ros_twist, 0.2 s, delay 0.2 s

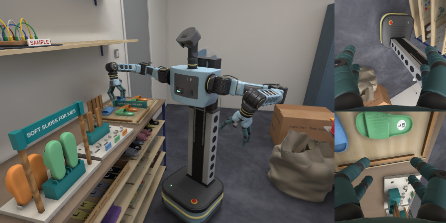R 343 -453 164, 5 24 -97, -48 86 19, 67, tips 19 -42 131, 19 41 131, -19 42 131, -19 -42 131. L 242 413 138, -13 -37 -92, 6 -93 36, 112, tips 19 66 131, 19 -66 131, -19 -66 131, -19 66 131. Base. Camera 1074 782 594, -66 -66 -37, -70 71 -2

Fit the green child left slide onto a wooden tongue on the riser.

right_twist: {linear: {x: -0.014, y: -0.013, z: -0.117}, angular: {x: -0.02, y: 0.05, z: 0.00}}
right_gripper: {position: 0.067}
right_thumb: {thumb_x: 0.000, thumb_y: 0.000, thumb_z: 0.000}
right_index: {index_x: 0.000, index_y: 0.000, index_z: 0.000}
right_middle: {middle_x: 0.000, middle_y: 0.000, middle_z: 0.000}
right_ring: {ring_x: 0.000, ring_y: 0.000, ring_z: 0.000}
left_twist: {linear: {x: 0.000, y: 0.000, z: 0.000}, angular: {x: 0.00, y: 0.00, z: 0.00}}
left_gripper: {position: 0.112}
left_thumb: {thumb_x: 0.000, thumb_y: 0.000, thumb_z: 0.000}
left_index: {index_x: 0.000, index_y: 0.000, index_z: 0.000}
left_middle: {middle_x: 0.000, middle_y: 0.000, middle_z: 0.000}
left_ring: {ring_x: 0.000, ring_y: 0.000, ring_z: 0.000}
cmd_vel: {linear: {x: 0.000, y: 0.000}, angular: {z: 0.00}}
